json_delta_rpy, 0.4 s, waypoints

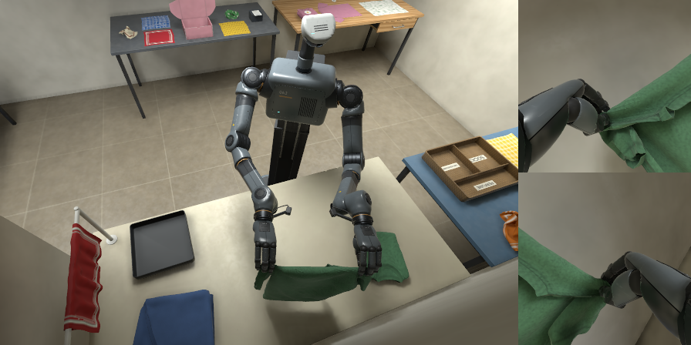R 836 -1 441, 75 13 -65, 64 12 76, 0, tips 18 47 120, 25 62 125, 6 60 125, -13 54 121. L 785 287 440, 75 13 -65, -64 -11 -76, 0, tips 16 -46 120, 25 -60 125, 6 -59 125, -13 -53 121. Base. Camera 1076 -12 1252, -58 -9 -81, -20 98 4

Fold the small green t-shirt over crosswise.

{"right": {"position": {"x": -11.5, "y": -1.7, "z": 0.5}, "rotation": {"roll": -3.6, "pitch": 0.8, "yaw": 4.7}, "thumb": {"thumb_x": 4.7, "thumb_y": 26.2, "thumb_z": -15.9}, "index": {"index_x": -2.0, "index_y": -23.5, "index_z": -10.2}, "middle": {"middle_x": 0.0, "middle_y": -12.5, "middle_z": -5.8}, "ring": {"ring_x": -0.1, "ring_y": -0.1, "ring_z": 0.0}}, "left": {"position": {"x": -12.1, "y": -2.1, "z": 1.7}, "rotation": {"roll": 2.7, "pitch": 1.7, "yaw": -5.0}, "thumb": {"thumb_x": 6.1, "thumb_y": -27.9, "thumb_z": -16.1}, "index": {"index_x": -2.0, "index_y": 24.0, "index_z": -11.0}, "middle": {"middle_x": 0.0, "middle_y": 11.4, "middle_z": -5.4}, "ring": {"ring_x": -0.1, "ring_y": -0.3, "ring_z": 0.0}}}
